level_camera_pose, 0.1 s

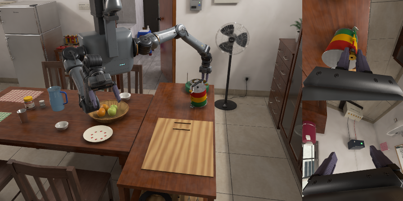R -206 522 1010, 35 62 -70, 90 0 45, 94. L 429 910 2109, 0 100 -2, 91 -1 -42, 23. Base. Camera 1144, -2 46 89, 100 3 0
R449631502535562430590500545094 L607728777500600498591499458023 B500500500

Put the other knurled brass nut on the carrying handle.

R449631503535562430590500545094 L608727779499600499586500449000
